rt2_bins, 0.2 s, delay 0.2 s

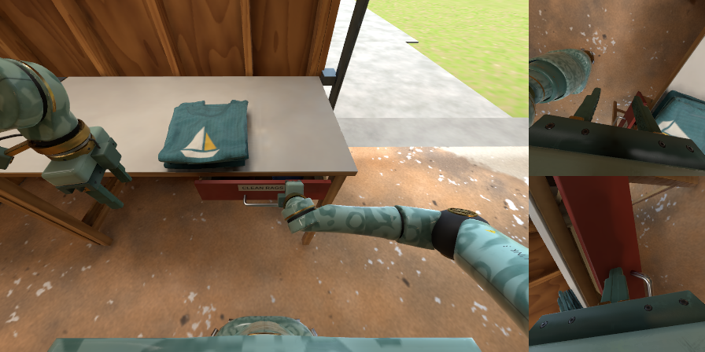R 525 -84 764, 76 1 -65, -65 1 -76, 0. L 390 303 972, 1 0 -100, 98 18 0, 56. Base. Head 0 52. Camera 169 0 1297, 62 0 -78, 0 -100 0

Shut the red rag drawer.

0 132 128 128 128 128 128 254 128 128 128 128 128 128 124 128 128 128 128 128
